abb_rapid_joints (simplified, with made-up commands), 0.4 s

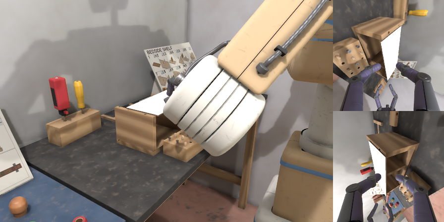R joints 28 43 -82 117 24 -41 -123, 407 -111 154, 74 45 -50, -55 -1 -83, 33, tips 0 -25 146, 0 24 147. L joints 26 44 -76 123 19 -46 -123, 405 108 184, 74 -46 -50, 56 0 83, 34, tips 0 26 146, 0 -25 147. Torso joints 597. Base. Camera 14 732 430, 52 -78 -36, -83 -56 0
T_ROB_R: MoveAbsJ [27.8,42.9,-82.1,117.1,23.9,-40.6,-122.9], v10, fine, tool0;
T_ROB_R: g_MoveTo 33.0;
T_ROB_R: Set_thumb [0.0,-25.2,146.0];
T_ROB_R: Set_index [0.0,24.4,147.0];
T_ROB_L: MoveAbsJ [26.2,43.7,-76.0,123.1,19.0,-45.7,-122.8], v10, fine, tool0;
T_ROB_L: g_MoveTo 34.4;
T_ROB_L: Set_thumb [0.0,25.8,146.3];
T_ROB_L: Set_index [0.0,-25.2,146.5];
Set_torso [597.4];
Set_base [0.0,0.0,0.0];

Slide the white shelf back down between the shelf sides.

T_ROB_R: MoveAbsJ [27.7,42.9,-82.2,117.0,24.1,-40.5,-122.9], v10, fine, tool0;
T_ROB_R: g_MoveTo 33.5;
T_ROB_R: Set_thumb [0.0,-25.4,146.0];
T_ROB_R: Set_index [0.0,24.7,147.0];
T_ROB_L: MoveAbsJ [24.6,43.3,-76.8,120.6,21.0,-42.8,-124.3], v40, fine, tool0;
T_ROB_L: g_MoveTo 34.5;
T_ROB_L: Set_index [0.0,-25.6,145.7];
Set_base [-0.1,0.0,0.0];
